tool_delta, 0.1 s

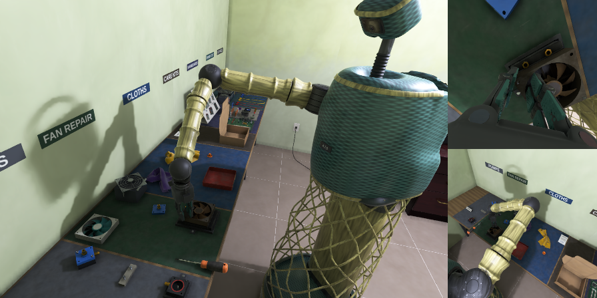R -123 787 842, 6 100 3, 86 -7 51, 28. Base. Camera 858, 3 48 88, 100 -6 0

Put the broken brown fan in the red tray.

R499501490500500500472 B500500500
